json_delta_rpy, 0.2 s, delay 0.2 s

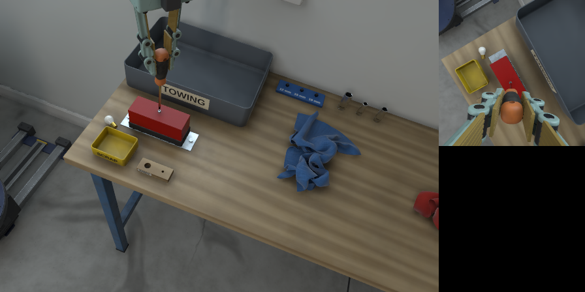R 789 373 263, 0 0 -100, 59 81 0, 31. Camera 1084 -180 825, -12 57 -81, 92 37 12

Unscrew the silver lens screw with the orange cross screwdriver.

{"arm": {"position": {"x": 0.1, "y": -0.8, "z": 0.6}, "rotation": {"roll": 0.0, "pitch": 0.0, "yaw": -18.0}, "grip": 0.12}}
